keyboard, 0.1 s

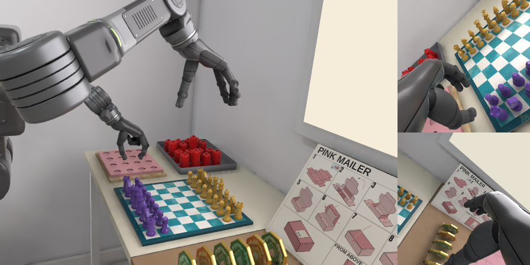R 25 153 771, 4 100 2, 91 -5 42, 96, tips 15 -12 123, 21 106 124, 4 106 125, -13 107 122, -28 104 102. L -194 434 1139, 5 100 2, -95 5 -32, 37, tips 15 -21 124, 24 -73 125, 7 -73 125, -10 -41 65, -21 -39 59. Base. Camera 565, 2 28 96, 100 -7 0

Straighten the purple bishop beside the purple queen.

L> a4 r8 w20 z29 thumb 0 4 0 index 0 -4 0 middle 0 -4 0
